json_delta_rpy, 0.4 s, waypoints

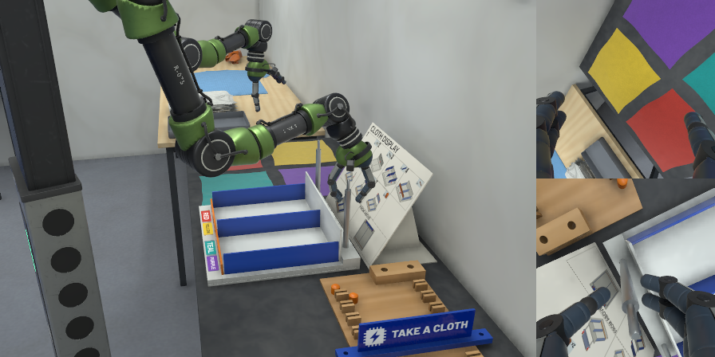R 573 -222 192, -6 3 -100, -77 64 6, 33, tips 0 -26 145, 12 25 146, -12 25 146. L 714 438 294, 48 16 -87, -82 -27 -50, 126, tips 0 75 145, 12 -74 147, -12 -74 147. Base. Camera -207 -1196 795, 44 80 -41, 87 -49 -2

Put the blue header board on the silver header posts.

{"right": {"position": {"x": -2.1, "y": -5.3, "z": 65.5}, "rotation": {"roll": -0.1, "pitch": 0.0, "yaw": -1.5}, "grip": 0.27, "thumb": {"thumb_x": 0.0, "thumb_y": 0.1, "thumb_z": 0.1}, "index": {"index_x": 0.0, "index_y": 0.2, "index_z": 0.0}, "middle": {"middle_x": 0.0, "middle_y": -0.3, "middle_z": -0.1}}, "left": {"position": {"x": 0.2, "y": 0.0, "z": -0.2}}}
